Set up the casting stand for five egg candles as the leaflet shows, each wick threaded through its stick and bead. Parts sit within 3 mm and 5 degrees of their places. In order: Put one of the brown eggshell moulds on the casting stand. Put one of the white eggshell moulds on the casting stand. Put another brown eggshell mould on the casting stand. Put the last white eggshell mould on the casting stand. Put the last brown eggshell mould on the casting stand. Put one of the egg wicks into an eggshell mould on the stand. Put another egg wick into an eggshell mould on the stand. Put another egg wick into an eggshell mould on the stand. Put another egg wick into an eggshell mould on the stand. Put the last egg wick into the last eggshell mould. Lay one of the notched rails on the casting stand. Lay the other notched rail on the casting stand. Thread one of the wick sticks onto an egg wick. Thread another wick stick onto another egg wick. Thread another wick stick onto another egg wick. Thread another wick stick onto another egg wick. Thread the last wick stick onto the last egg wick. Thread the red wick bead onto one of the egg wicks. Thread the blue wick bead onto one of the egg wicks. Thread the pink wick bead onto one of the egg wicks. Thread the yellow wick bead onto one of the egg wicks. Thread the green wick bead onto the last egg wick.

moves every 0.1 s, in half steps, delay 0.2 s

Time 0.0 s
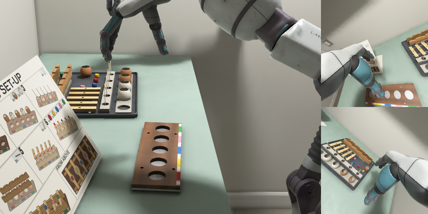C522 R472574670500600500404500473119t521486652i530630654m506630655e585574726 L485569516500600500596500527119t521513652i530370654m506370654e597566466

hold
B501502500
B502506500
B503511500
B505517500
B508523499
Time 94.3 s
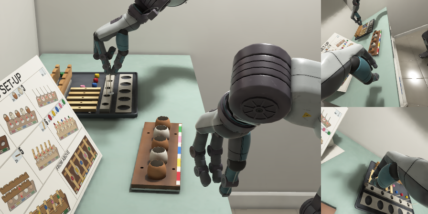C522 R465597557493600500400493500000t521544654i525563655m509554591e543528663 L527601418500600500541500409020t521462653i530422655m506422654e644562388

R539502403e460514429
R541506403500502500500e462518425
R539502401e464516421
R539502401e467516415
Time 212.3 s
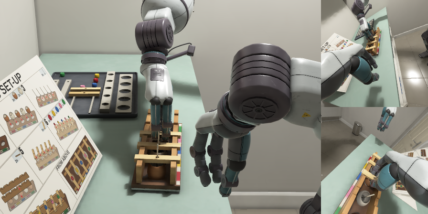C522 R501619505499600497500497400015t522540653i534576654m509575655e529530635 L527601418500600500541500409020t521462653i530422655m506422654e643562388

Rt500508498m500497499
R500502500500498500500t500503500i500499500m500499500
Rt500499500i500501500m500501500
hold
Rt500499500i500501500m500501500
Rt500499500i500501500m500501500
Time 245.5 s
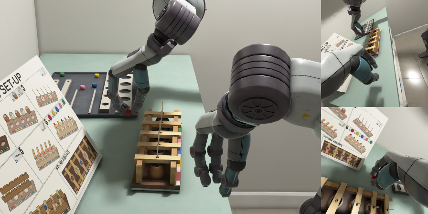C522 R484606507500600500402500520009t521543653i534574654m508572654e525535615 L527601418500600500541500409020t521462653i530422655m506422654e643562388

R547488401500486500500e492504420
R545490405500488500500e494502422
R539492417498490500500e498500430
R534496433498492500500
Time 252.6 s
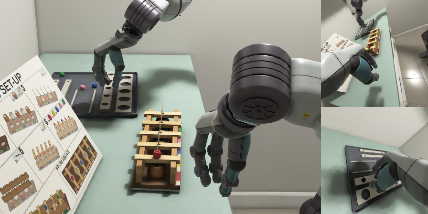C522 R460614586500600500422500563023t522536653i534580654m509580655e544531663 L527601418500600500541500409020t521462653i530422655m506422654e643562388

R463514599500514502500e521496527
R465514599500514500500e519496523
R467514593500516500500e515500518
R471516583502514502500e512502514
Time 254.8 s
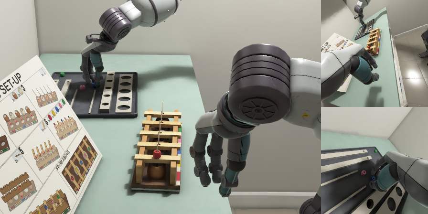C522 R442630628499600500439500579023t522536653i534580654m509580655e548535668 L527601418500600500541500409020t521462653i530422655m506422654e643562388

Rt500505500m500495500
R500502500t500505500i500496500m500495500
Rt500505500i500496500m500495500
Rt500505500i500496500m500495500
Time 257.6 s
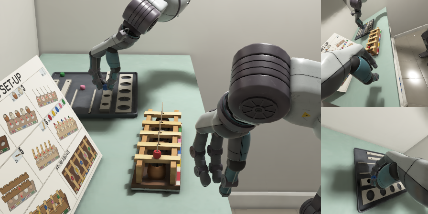C522 R462612568500600501412500548009t522544653i534574654m509572654e538532654 L527601418500600500541500409020t521462653i530422655m506422654e643562388

R555484406500480498500e479502461
R561488408500480498500e479506459
R561486410500482500500e481504455
R561486410498482498500e479502451
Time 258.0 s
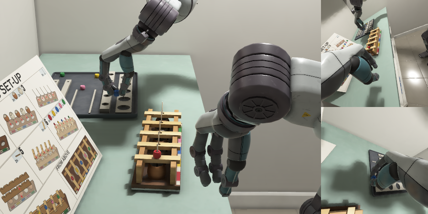C522 R475608545500600501405500533009t522544653i534574654m509572654e534533645 L527601418500600500541500409020t521462653i530422655m506422654e643562388

R561486408500482498500e480502447
R561488410500482498500e480506441
R557484410500482500500e482504441
R555488416500482500500e482504441
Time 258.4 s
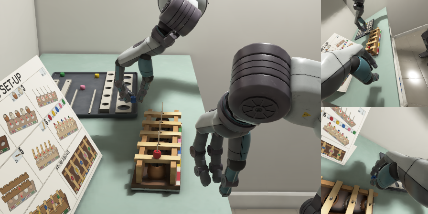C522 R487606528500600501402500521009t522544653i534574654m509572654e529534633 L527601418500600500541500409020t521462653i530422655m506422654e643562388

R548492427500484498500e486504448
R540492441500488498500e489502458
R527496459498492500500e493502468
R521504473498494500500
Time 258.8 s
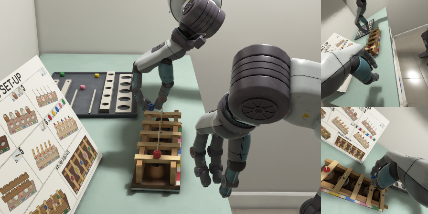C522 R499603509500600502400500508009t522544653i534574654m509572654e526534621 L527601418500600500541500409020t521462653i530422655m506422654e643562388

R510508486
R502506494500498500500
R500508498t499504499
R500506500
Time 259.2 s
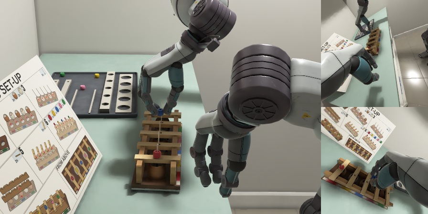C522 R502604505500600501400500505009t522544653i534574654m509572654e525535618 L527601418500600500541500409020t521462653i530422655m506422654e643562388

R500504500
hold
hold
Rt499503499m500498500
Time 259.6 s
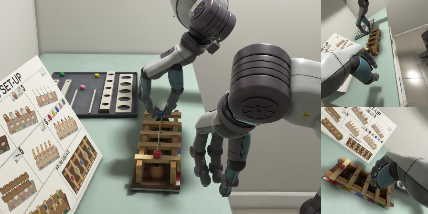C522 R502605505500600501400500505009t521543653i534574654m509572654e525536618 L527601418500600500541500409020t521462653i530422655m506422654e643562388

hold
hold
Rt500503499
hold
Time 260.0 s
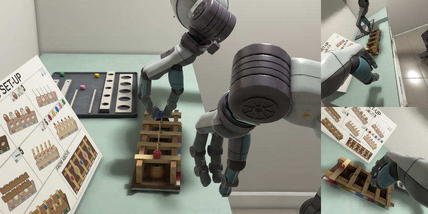C522 R502605505500600501400500505009t521543653i534574654m509572655e525536618 L527601418500600500541500409020t521462653i530422655m506422654e643562388

hold
R500504500
R500510500
R502516500
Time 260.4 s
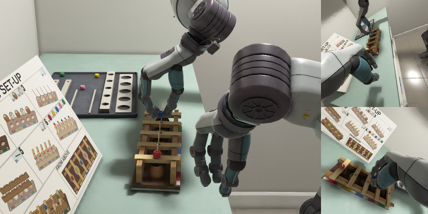C522 R502605505500600501400500505009t521543653i534574654m509572655e525536618 L527601418500600500541500409020t521462653i530422655m506422654e643562388

R500518500498500502500
R500520500
R500522500
R500522500
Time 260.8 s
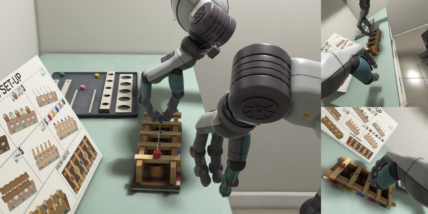C522 R502608505500600501400500505009t521543653i534574654m509572655e526539618 L527601418500600500541500409020t521462653i530422655m506422654e643562388

R500520500
R502520500e500504496
R502518500
R500512500
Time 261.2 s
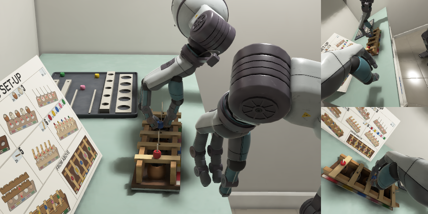C522 R502613505500600501400500505009t521543653i534574654m509572655e527541618 L527601418500600500541500409020t521462653i530422655m506422654e643562388

R500508500
hold
hold
hold
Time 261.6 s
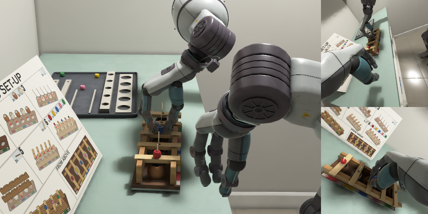C522 R502616505500600500400500505009t521543653i534574654m509572655e527541618 L527601418500600500541500409020t521462653i530422655m506422654e643562388

Rt501502500i500499500m500499499
Rt500499500i500499500m500499500
Ri500501500m500501500
hold
Rt500499500i500502500m500502500
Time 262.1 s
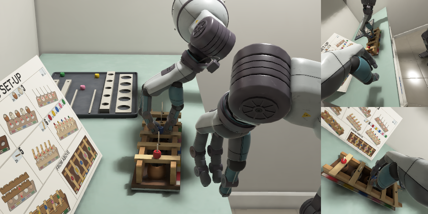C522 R502616505500600500400500505011t521542654i534574654m509572655e527541618 L527601418500600500541500409020t521462653i530422655m506422654e643562388

Ri500502500m500502500
Rt500495500i500505500m500505500
Rt500495500i500505500m500507500
R500492500
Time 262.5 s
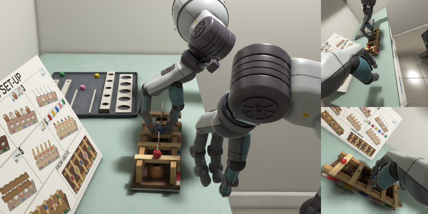C522 R502615505500600500400500505016t521540653i534577654m509575655e527541618 L527601418500600500541500409020t521462653i530422655m506422654e643562388

R500482500i500501501
R500466500i500499500
R498454504i500499500m500500499
R492446512500502500500e496468512
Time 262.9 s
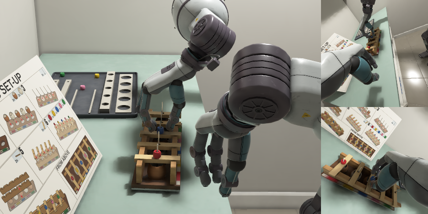C522 R502613505500600500400500505024t521536653i534581655m509581655e526540618 L527601418500600500541500409020t521462653i530422655m506422654e643562388

R485448524502506500500e497464520
R477456539500508500500e501472534
R468470555500510498500e507480548
R460488573500512498500e512488558
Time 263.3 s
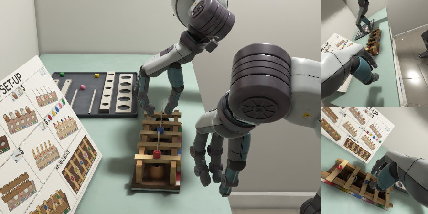C522 R500602508499600501400499508024t521536653i534580655m509580654e526533623 L527601418500600500541500409020t521462653i530422655m506422654e643562388

R451500585500514500500e518490565
R449518593500516500500e522498567
R445520594500518500500e524498563
R445520594500518500500e526498561
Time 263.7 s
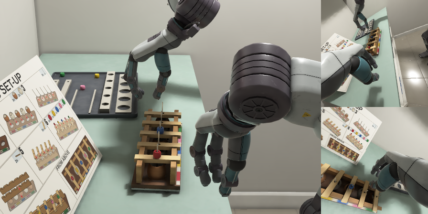C522 R491600525500600500401500517024t521536653i534580655m509580654e530532637 L527601418500600500541500409020t521462653i530422655m506422654e643562388

R445520594500516502500e526498557
R445522594502516502500e526498553
R445518594500516500500e525498549
R445518594500518500500e525496547
